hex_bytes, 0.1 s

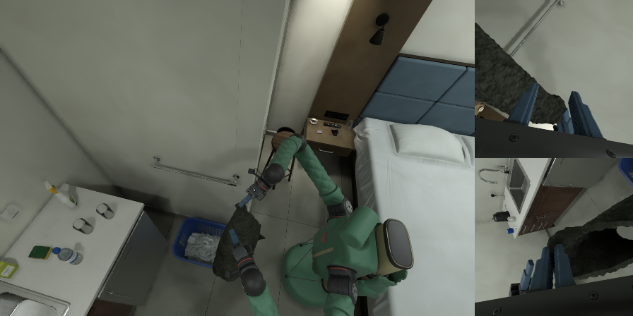R 55 950 432, -65 64 -41, 41 75 52, 5. L 21 989 305, -35 25 90, -34 -93 13, 44. Camera 2362, 3 81 59, 100 -4 0

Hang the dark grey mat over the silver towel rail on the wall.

7FD7F57FD7D77F8823FDD7DD7DD7D87D381F8DF990
